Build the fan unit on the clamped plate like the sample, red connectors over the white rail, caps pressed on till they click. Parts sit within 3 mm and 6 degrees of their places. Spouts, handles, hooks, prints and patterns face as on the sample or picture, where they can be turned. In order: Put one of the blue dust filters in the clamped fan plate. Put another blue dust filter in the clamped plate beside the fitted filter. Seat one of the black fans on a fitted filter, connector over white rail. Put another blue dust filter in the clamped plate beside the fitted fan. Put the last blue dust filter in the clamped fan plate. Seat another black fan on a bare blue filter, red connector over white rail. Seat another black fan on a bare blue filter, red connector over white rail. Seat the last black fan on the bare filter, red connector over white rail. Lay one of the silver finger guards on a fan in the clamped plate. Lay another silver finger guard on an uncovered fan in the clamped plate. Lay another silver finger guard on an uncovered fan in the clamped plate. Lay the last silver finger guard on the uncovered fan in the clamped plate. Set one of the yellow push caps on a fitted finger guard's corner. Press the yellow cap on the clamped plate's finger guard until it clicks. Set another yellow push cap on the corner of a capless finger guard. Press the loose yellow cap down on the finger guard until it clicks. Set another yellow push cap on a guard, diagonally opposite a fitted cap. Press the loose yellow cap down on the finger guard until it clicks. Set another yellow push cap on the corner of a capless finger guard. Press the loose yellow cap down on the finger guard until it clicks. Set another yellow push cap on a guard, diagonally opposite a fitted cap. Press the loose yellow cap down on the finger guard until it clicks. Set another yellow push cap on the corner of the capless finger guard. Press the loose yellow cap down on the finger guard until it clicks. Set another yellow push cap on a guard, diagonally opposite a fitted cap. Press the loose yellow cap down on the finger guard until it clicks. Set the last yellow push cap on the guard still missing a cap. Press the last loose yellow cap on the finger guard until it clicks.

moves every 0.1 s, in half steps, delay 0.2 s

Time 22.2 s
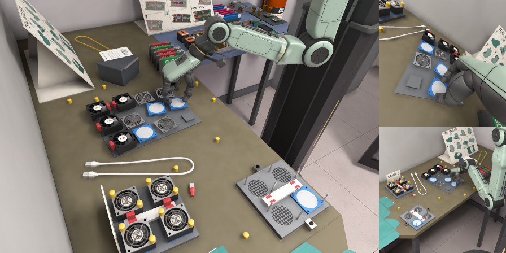C543 R492639433500600500404500472022t520528648i520584650m508553583r487549574e605596455

Rm500500496r500501497
hold
Rm500501497r500501497
R500490500
R500472500r500501498
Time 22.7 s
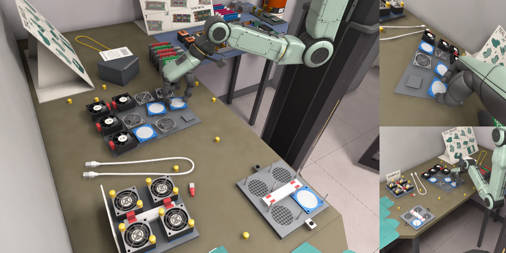C543 R492639433500600500404500472022t520528648i520584650m508553577r487549570e605596455

R508454486500498500500
R524444462499494498500m500500499r499502499
R541454439499494498500
R552474423499494498500
R557488415499492498500
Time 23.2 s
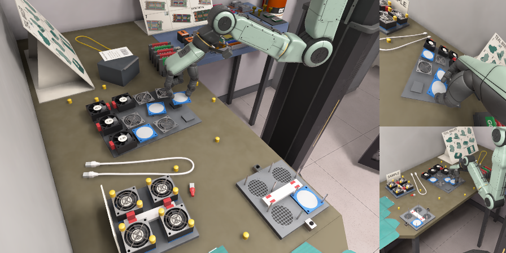C543 R496628428500600500405500470022t520528648i520584650m508554576r486551567e604596456

R558492413
R558494413497494499500
R558494413497492499500
R558494413499492498500
R558494413499494498500
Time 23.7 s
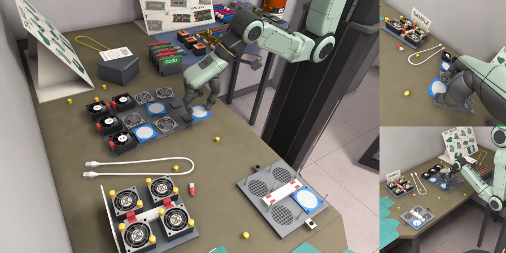C543 R510625406500600500406500465022t520528648i520584650m508554576r486552567e608596462

R558494413496494498500
R557494411496492498500
R558496413499492498500
R558496413499494498500
R558494413496494498500
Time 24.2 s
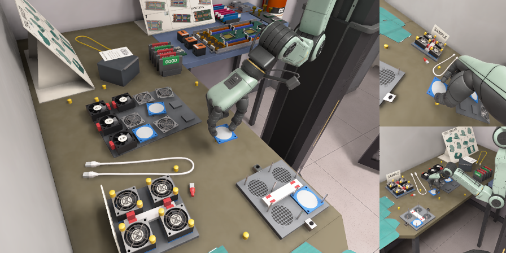C543 R528623380500600499409500459022t520528648i520584650m508554576r486552567e601596463

R558494413498494497500
R557496411499494498500
R557496411497492499500
R558498413497492499500
R557498415499494498500
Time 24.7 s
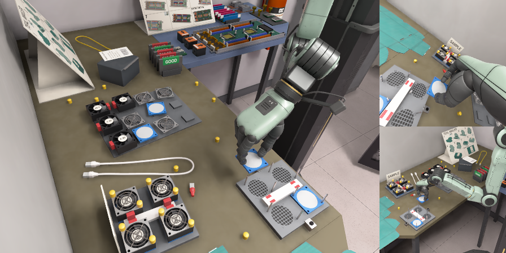C543 R544622355501600498411500454022t520528648i520584650m508554576r486552567e593597451

R554502419499494498500
R549508425499494498500
R536516444499494498500
R521524469
R509522488497500499500
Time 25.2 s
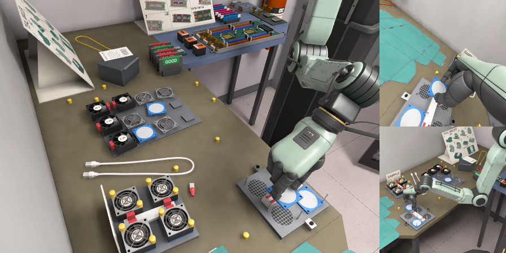C543 R558623334501600498414500449022t520528648i520584650m508554576r486552567e592595435

R502512499
hold
R498500501
hold
hold
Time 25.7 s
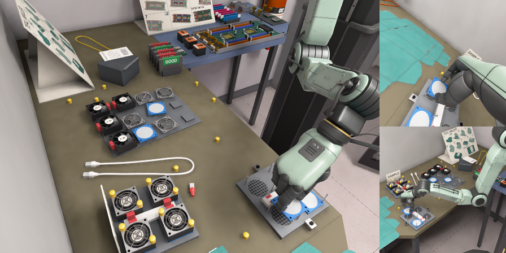C543 R561627330501600497414500448022t520528648i520584650m508554576r486552567e592595433

R497502499501502502500
R497504499502504503500
R497504499
R500508500
R500510500
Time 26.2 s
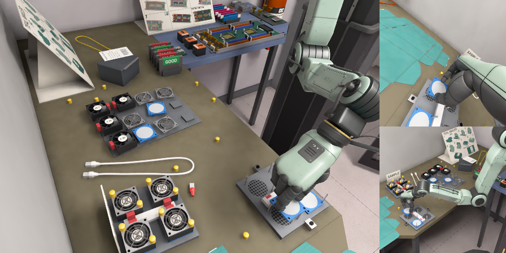C543 R560627330500600498414499450022t520528648i520584650m508554576r486552567e592594432

R501516502
R500522500
R500528500
R500532500
R500530500
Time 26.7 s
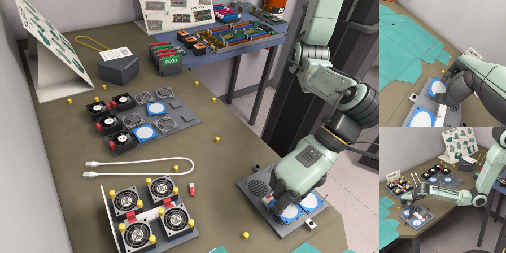C543 R560631330500600498414499450022t520528648i520584650m508554576r486552567e592595433

R500524500
R500514500
hold
hold
hold
